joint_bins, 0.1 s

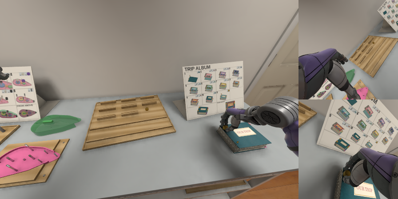R joints 70 58 -36 107 48 -74 34, 558 -291 61, -1 0 -100, 100 3 -1, 14, tips 15 33 124, 24 62 125, 6 62 125, -10 42 56. L joints 98 119 -23 125 116 -85 21, 290 380 362, 0 0 -100, -100 0 0, 96, tips 15 12 123, 21 -106 124, 4 -106 125, -13 -107 122. Torso joints 379. Base. Head 9 36. Camera 188 14 454, 79 13 -59, 16 -99 0

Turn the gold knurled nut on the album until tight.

130 121 127 129 114 111 151 0 128 127 128 128 129 128 128 128 128 128 128 128 128 128 128 128 128 128 128 255 128 128 128 128 128 128 128 128 128 128 128 128 128 128 128 128 128 128
